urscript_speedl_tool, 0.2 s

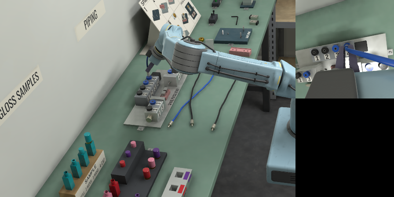R -146 999 1734, -56 80 22, 35 -1 94, 8. Base. Camera 1901, -8 55 83, 99 15 0

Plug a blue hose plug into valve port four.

speedl(in_tool([-0.024, -0.002, 0.031, -0.01, -0.06, 0.04]), a=5)
rq_move(254)
set_base([0.000, 0.000, 0.00])
